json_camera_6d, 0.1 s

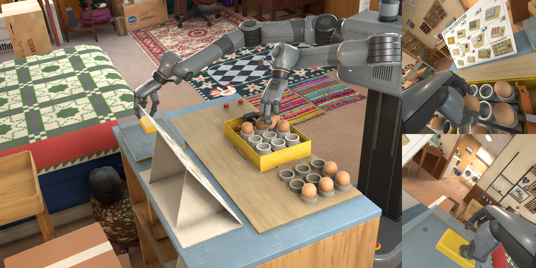R -214 -78 1735, -8 89 45, -92 11 -38, 22, tips 16 20 123, 26 72 125, 6 44 75, -13 40 67. L 240 -59 1581, 10 85 52, 48 -50 72, 35, tips 17 -20 124, 26 -71 124, 6 -73 124, -14 -42 56. Base. Camera 1704, -9 -85 -51
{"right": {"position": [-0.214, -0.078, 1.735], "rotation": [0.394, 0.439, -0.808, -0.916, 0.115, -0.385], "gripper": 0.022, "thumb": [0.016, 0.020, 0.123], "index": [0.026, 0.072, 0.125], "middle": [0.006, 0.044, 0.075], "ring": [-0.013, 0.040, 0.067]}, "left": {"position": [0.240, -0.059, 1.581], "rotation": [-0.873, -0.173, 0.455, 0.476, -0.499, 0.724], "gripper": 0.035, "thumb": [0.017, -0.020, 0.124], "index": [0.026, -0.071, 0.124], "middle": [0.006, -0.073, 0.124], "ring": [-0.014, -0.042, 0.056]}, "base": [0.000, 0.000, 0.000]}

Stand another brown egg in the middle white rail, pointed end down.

{"right": {"position": [-0.214, -0.078, 1.733], "rotation": [0.394, 0.439, -0.807, -0.916, 0.115, -0.385], "gripper": 0.022, "thumb": [0.017, 0.020, 0.123], "index": [0.026, 0.072, 0.125], "middle": [0.006, 0.044, 0.075], "ring": [-0.013, 0.040, 0.067]}, "left": {"position": [0.239, -0.036, 1.602], "rotation": [-0.873, -0.180, 0.453, 0.478, -0.499, 0.723], "gripper": 0.021, "thumb": [0.018, -0.031, 0.122], "index": [0.026, -0.066, 0.123], "middle": [0.006, -0.067, 0.123], "ring": [-0.013, -0.043, 0.056]}, "base": [0.000, 0.000, 0.000]}
